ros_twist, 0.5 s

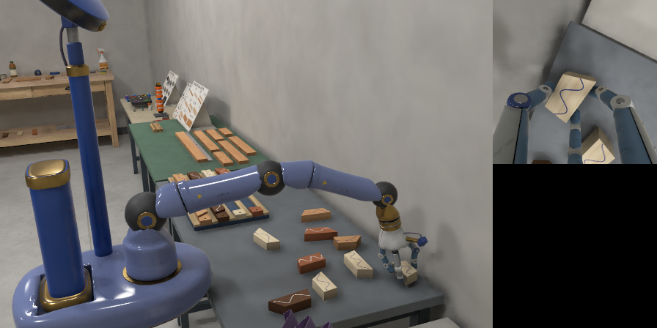R 758 -152 37, 25 -6 -97, -96 7 -26, 52, tips 0 -42 151, 25 16 150, -26 16 151. Base. Camera -63 -1213 807, 30 90 -32, 94 -33 -3

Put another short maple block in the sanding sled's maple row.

twist: {linear: {x: -0.086, y: -0.004, z: 0.058}, angular: {x: 0.00, y: 0.00, z: 0.00}}
gripper: {position: 0.037}
thumb: {thumb_x: 0.000, thumb_y: 0.000, thumb_z: 0.000}
index: {index_x: 0.000, index_y: 0.000, index_z: 0.000}
middle: {middle_x: 0.000, middle_y: 0.000, middle_z: 0.000}
cmd_vel: {linear: {x: 0.000, y: 0.000}, angular: {z: 0.000}}
